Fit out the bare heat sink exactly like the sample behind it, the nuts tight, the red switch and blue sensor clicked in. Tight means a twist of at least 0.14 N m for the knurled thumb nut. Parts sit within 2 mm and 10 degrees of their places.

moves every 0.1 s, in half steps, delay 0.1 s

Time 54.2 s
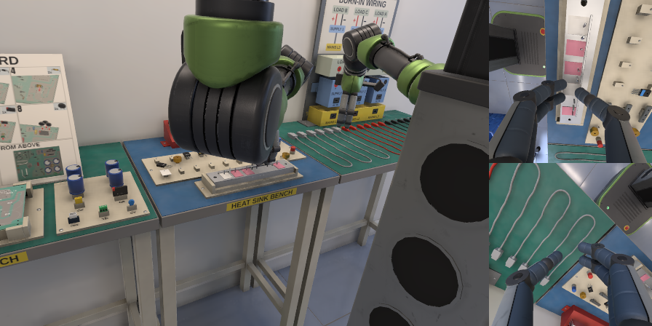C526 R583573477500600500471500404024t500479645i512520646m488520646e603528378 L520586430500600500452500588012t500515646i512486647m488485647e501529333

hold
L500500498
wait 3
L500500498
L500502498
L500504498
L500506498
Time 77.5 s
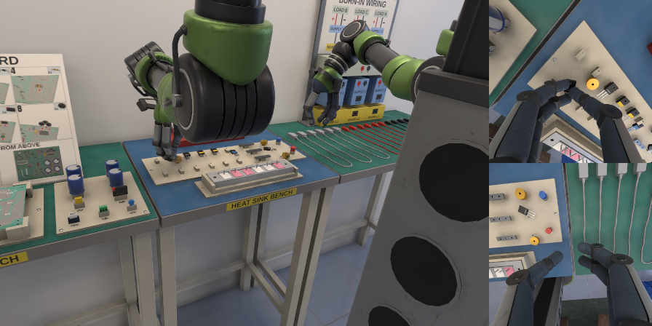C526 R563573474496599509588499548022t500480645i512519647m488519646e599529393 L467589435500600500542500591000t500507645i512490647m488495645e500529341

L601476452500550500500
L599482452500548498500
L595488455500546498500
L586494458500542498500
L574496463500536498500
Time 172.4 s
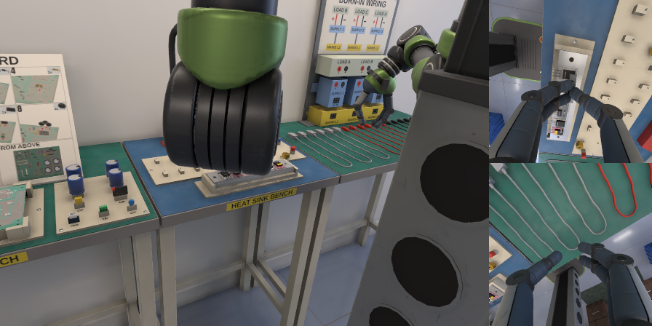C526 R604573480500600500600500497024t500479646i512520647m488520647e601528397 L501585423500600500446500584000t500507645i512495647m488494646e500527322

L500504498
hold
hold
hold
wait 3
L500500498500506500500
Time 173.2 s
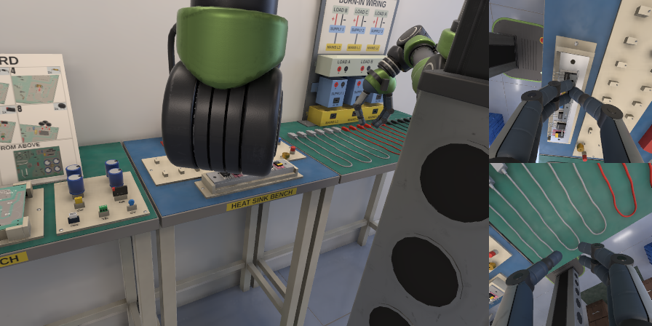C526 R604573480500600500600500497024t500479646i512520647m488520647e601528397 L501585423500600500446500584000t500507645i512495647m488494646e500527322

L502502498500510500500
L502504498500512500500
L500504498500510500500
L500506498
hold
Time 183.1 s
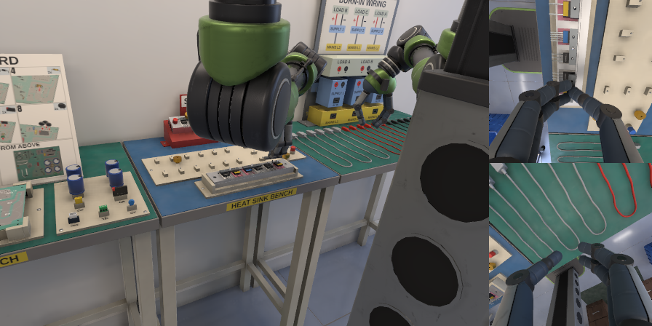C526 R604574481500600500600500497024t500479646i512520647m488520647e601528397 L529585438500600500457500590000t500506645i512493646m488494647e504529341

hold
hold
L500500498
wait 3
L500500498500498500500
L500502498500494500500
L500504498
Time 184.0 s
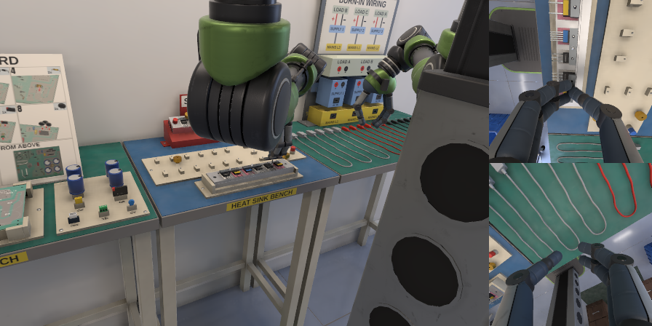C526 R604574480500600500600500497024t500479646i512520647m488520647e601528397 L529585438500600500456501590000t500506645i512493646m488494647e504528342

L500506498502494500500
L498506498
L498506498
hold
hold
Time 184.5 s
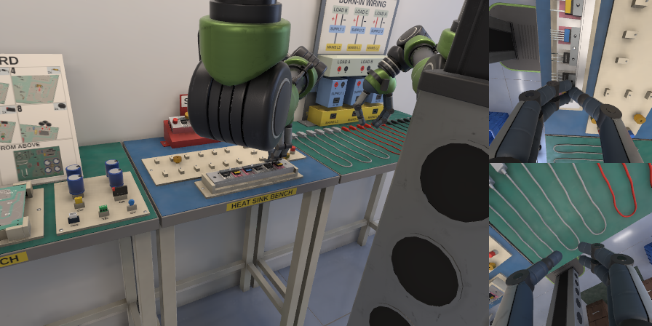C526 R604574480500600500600500497024t500479646i512520647m488520647e601528397 L529587438500600500454500589000t500506645i512493646m488494647e504528342

hold
L500500498
L500504498
hold
L500504498
L500502498
hold
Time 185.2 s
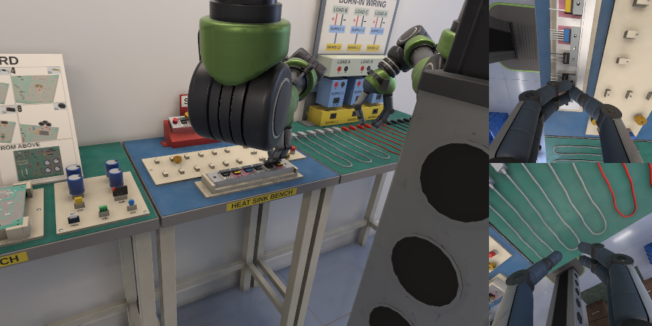C526 R604574480500600500600500497024t500479646i512520647m488520647e601528397 L529588438500600500454500589000t500506645i512493646m488494647e504528342

hold
Lt500496498
Lt500499499i500500499m500501499
Lt500505499i500495500m500495499
Lt500510500i500492500m500492499
Lt500510501i500492501m500491500
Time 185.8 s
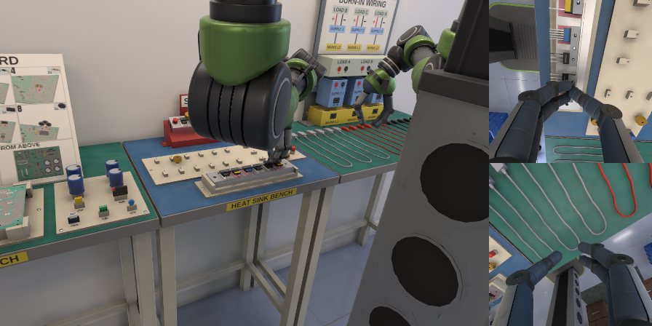C526 R604574480500600500600500497024t500479646i512520647m488520647e601528397 L529588438500600500454500589000t500508645i512491646m488492646e504528342

Li500495501
hold
Lt500501500m500499500
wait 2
L500496496
hold
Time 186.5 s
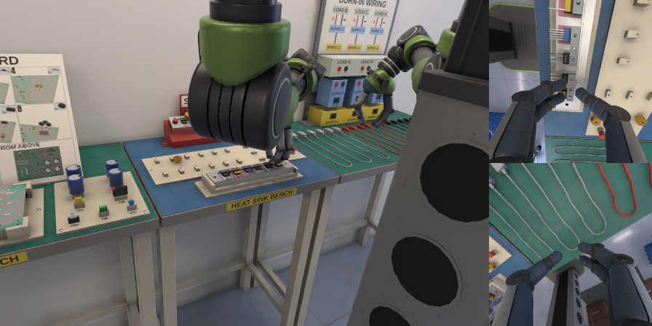C526 R604574480500600500600500497024t500479646i512520647m488520647e601528397 L529588438500600500454500589014t500516646i512485647m488485646e504528342

L500494498
L500492498
L500490498
L500490498
hold
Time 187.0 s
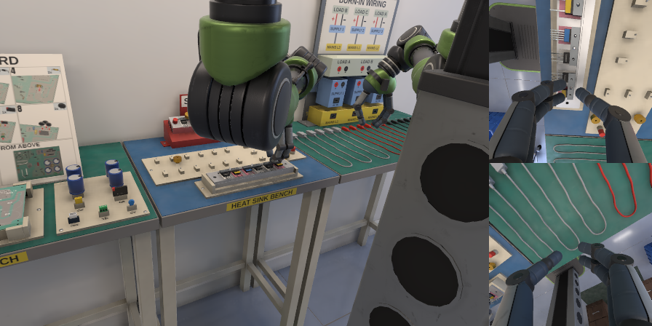C526 R604574480500600500600500497024t500479646i512520647m488520647e601528397 L529586438500600500454500589014t500516646i512485647m488485646e504528342

hold
hold
hold
R500490498e500492502 L500490498e500492502
R500474498e500476502 L500476498e500476502
R500456498e500460502 L500456498e500460502
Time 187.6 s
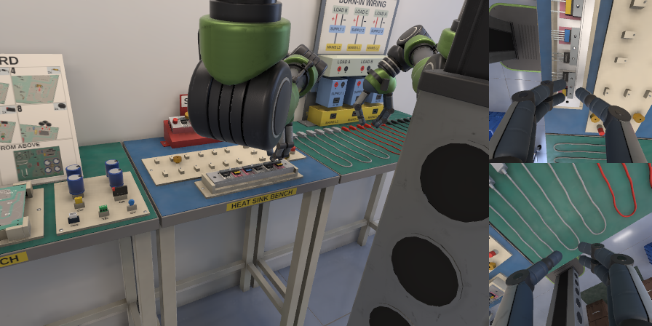C526 R604572481500600500600500497024t500479646i512520647m488520647e601527397 L529585438500600500454500589014t500516646i512485647m488485646e504527342

R500440498e500450502 L500442496e500450502
R500436496e500448502 L498436496e500448502
R500438496e500448502 L498438496e500448502
R498446496e500448502 L498446498e500448502
R498446498e500448502 L500446498e500448502
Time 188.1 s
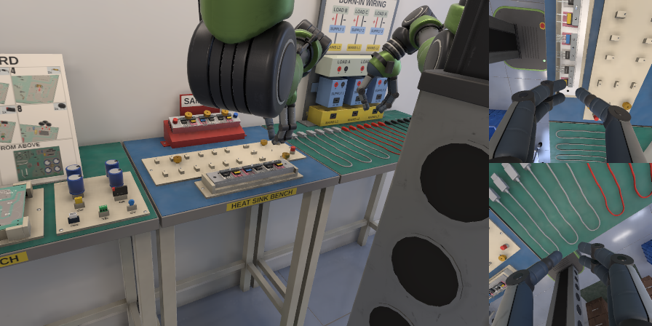C526 R604559480500600500600500497024t500479646i512520647m488520647e601516397 L529572438500600500454500589014t500516646i512485647m488485646e504516342

R500446498e500448502 L500448498e500448502
R500446498e500448502 L500448498e500448502
R500456498e500448500 L500456498e500448502
R500470496e500458500 L500470498e500458502
R500486496
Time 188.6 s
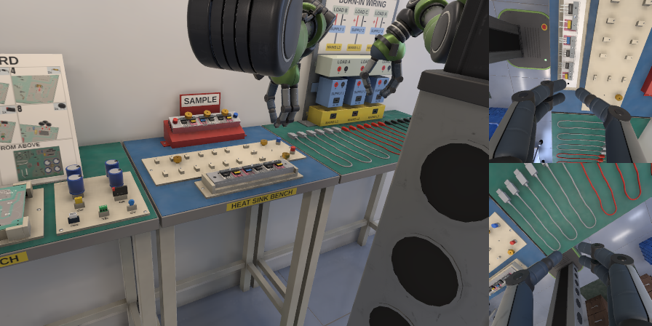C526 R604549481500600500600500497024t500479646i512520647m488520647e601505397 L529562438500600500454500589014t500516646i512485647m488485646e504505342

L500496496
hold
hold
hold
B499495500
B498484500
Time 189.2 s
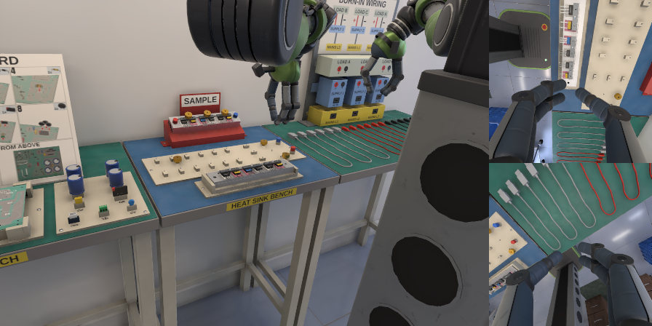C526 R604549481500600500600500497024t500479646i512520647m488520647e602504397 L529562438500600500454500589014t500516646i512485647m488485646e505504342

B496472501
B495467501
B495472501
B498485500
hold
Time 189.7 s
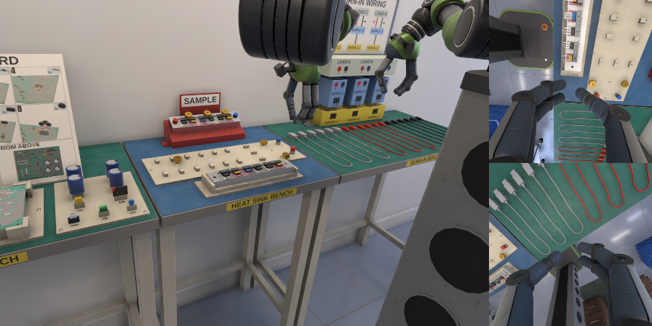C526 R619550486499600500600501498024t500479646i512520647m488520647e614504401 L544562443499600500454500589014t500516646i512485647m488485646e517504346

hold
hold
hold
hold
hold
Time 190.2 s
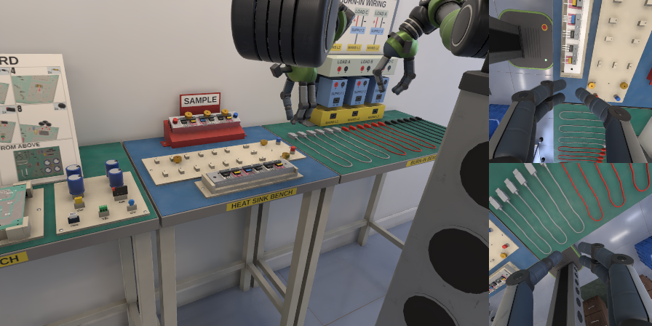C526 R615549485500600500600500498024t500479646i512520647m488520647e613504401 L540562442501600500454500589014t500516646i512485647m488485646e516504346

hold
hold
hold
hold
R496498496500498500500t500497500i500503500m500503500 L495500495t500505500i500495500m500495500
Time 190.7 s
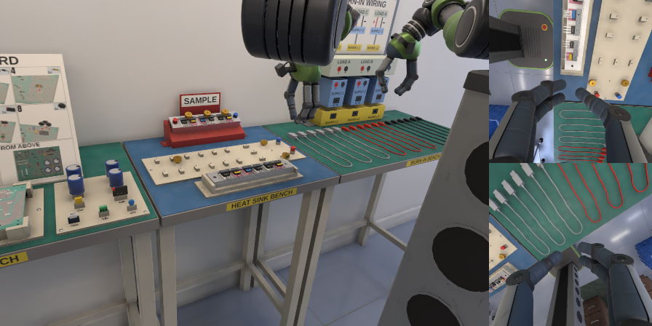C526 R616549485500600500600500498024t500479646i512520647m488520647e614504401 L541562442500600500454500589014t500516646i512485647m488485646e517504346

R498502496500496500500 L495500495500498500500
R496504496500492500500 L491500495
R491506495500488500500 L485500492500496500500
R483508492502482500500 L474502487500494500500
R475510489504476500500 L464504482500492500500
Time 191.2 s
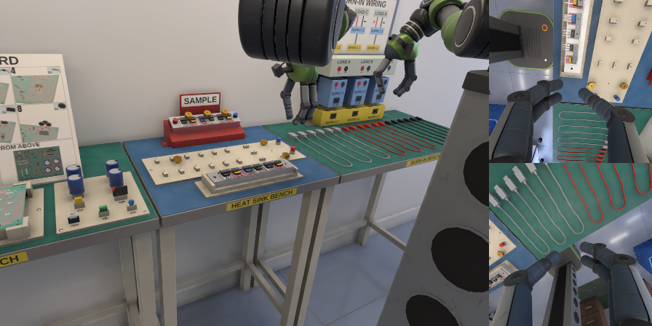C526 R615550485500600500600500504030t500476646i512523647m488523647e614504402 L539562441500600500452500588024t500521646i512480647m488480646e516504345

R462514484512464499500 L445506474500488500500
R449520480520452500500 L430506468500484500500
R439528475524440499500 L410508458500478500500
R430532474522430497500 L398510454500476500500
R426536472520426496500 L387512451500474502500
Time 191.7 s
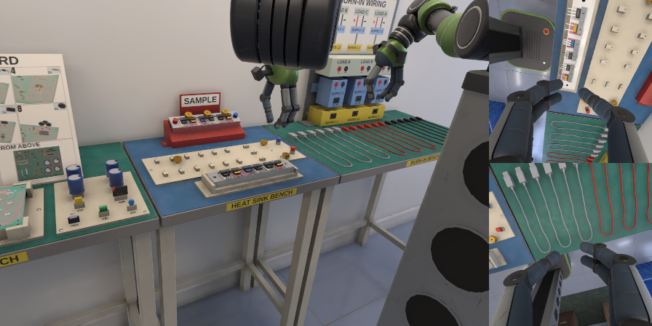C526 R604555481499599513592496540030t500476646i512523647m488523647e612504395 L523564435501600500441501581024t500521646i512480647m488480646e514504336

R425536475518424496500 L385514451500474502500
R424538473518424496500 L385514451500474502500
R425538475517424494500 L387512451500474502500
R426538474519426494500 L387512449500474502500
R426536474517426494500 L387512449500474502500
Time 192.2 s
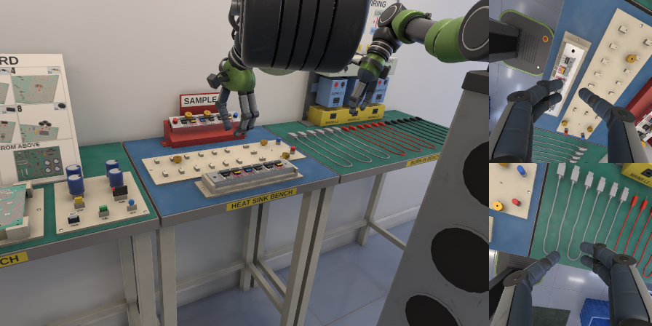C526 R587564477493597524555483582030t500476646i512523647m488523647e612504392 L498567425501600500426501568024t500521646i512480647m488480646e516503327

R426538472513426492500 L385514449500474502500
R425538475511426491500 L385512451500472502500
R425540477509426489500 L385512451500472502500
R425540477507426487500 L387512451500474502500
R425540477502426486500 L387514451500474502500
